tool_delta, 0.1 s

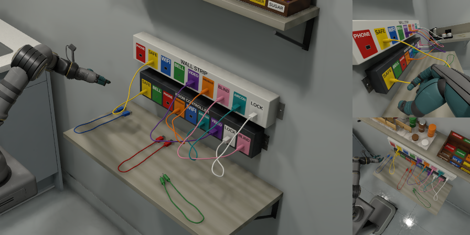R -238 947 1673, 60 55 58, 69 0 -72, 15, tips 13 20 104, 13 59 105, 5 37 63. Base. Camera 1139, 2 55 83, 100 -3 0

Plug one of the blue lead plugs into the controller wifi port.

R444498549498499501499t500500500i500499501m500500500 B500500500
